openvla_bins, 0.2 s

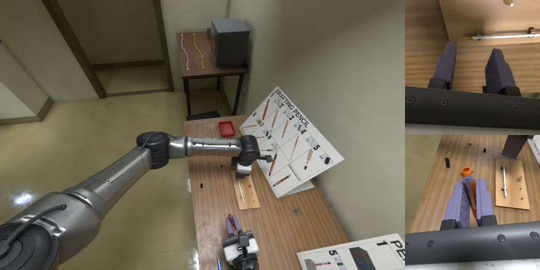R 99 286 560, -18 -58 79, 93 -35 -5, 12. L 164 156 740, 0 63 78, -14 77 -62, 40. Base. Camera 751, 0 -63 -78

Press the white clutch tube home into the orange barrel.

128 128 128 128 128 128 0 126 130 131 128 128 128 107 128 128 128
